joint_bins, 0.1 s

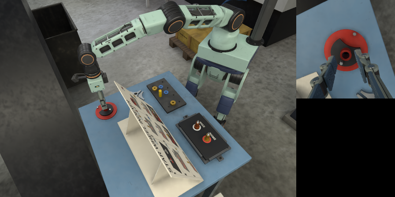R joints 20 68 -25 41 24 73 -2, 643 -328 953, 3 -1 -100, -56 -83 0, 40. Torso joints 412. Base. Camera 961 246 1655, -49 -43 -76, -59 80 -7

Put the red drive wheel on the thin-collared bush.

128 130 129 128 128 126 128 74 128 128 128 128
